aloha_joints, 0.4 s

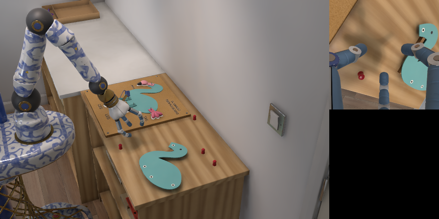R joints 12 13 -7 140 -42 -4 106, 454 -128 89, 48 -14 -87, 10 -97 21, 63, tips 0 -40 147, 34 20 146, -34 19 146. Torso joints 519. Base. Camera 45 -1510 1151, 31 77 -56, 92 -38 -2
[0.218, 0.226, -0.115, 2.445, -0.738, -0.064, 1.843, 0.45, 0.000, -0.040, 0.147, 0.034, 0.020, 0.146, -0.034, 0.019, 0.146, 0.519, 0.000, 0.000, 0.000]

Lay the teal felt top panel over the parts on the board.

[0.266, 0.317, -0.256, 2.346, -0.886, -0.107, 1.687, 0.45, 0.000, -0.040, 0.147, 0.035, 0.020, 0.146, -0.034, 0.019, 0.146, 0.519, 0.000, 0.000, 0.000]
